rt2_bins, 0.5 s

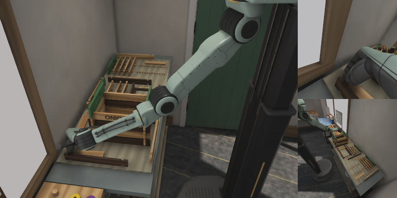R 805 81 36, 36 -8 -93, 32 -93 20, 0, tips 19 43 149, 21 69 151, 8 53 90, -13 49 79. Base. Camera 406 943 948, 1 -81 -58, -100 -1 -1

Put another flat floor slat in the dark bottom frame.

0 101 131 127 128 128 128 255 128 128 128 128 128 128 128 128 128 128 128 128 128 128 128
